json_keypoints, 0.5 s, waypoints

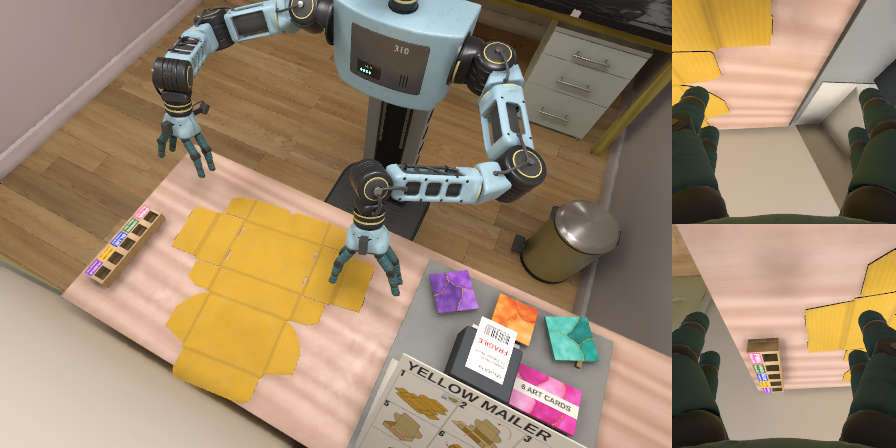R 515 -364 113, 34 2 -94, 4 100 3, 112, tips 19 -66 131, 19 66 131, -19 66 131, -19 -66 131. L 604 182 141, 46 24 -85, -21 97 15, 112, tips 19 66 131, 19 -66 131, -19 -66 131, -19 66 131. Base. Camera 888 258 911, -42 -22 -88, -46 89 0
{"right": {"points": [474.0, -366.4, 225.9, 512.6, -429.7, 110.8, 517.3, -298.1, 115.4], "thumb": [18.6, -65.9, 131.2], "index": [18.6, 65.7, 131.2], "middle": [-18.6, 65.7, 131.2], "ring": [-18.6, -65.7, 131.2]}, "left": {"points": [548.3, 153.8, 243.0, 589.8, 245.8, 150.6, 617.9, 118.7, 130.5], "thumb": [18.6, 66.1, 131.1], "index": [18.6, -66.0, 131.1], "middle": [-18.6, -66.0, 131.1], "ring": [-18.6, 66.1, 131.1]}, "base": [0.0, 0.0, 0.000]}

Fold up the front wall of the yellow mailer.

{"right": {"points": [516.9, -312.2, 246.4, 580.9, -391.2, 154.9, 576.6, -261.2, 134.3]}, "left": {"points": [548.1, 154.0, 243.2, 589.7, 245.9, 150.7, 617.7, 118.8, 130.7], "index": [18.6, -66.1, 131.1], "middle": [-18.6, -66.1, 131.1], "ring": [-18.6, 66.1, 131.0]}, "base": [0.0, 0.1, 0.000]}
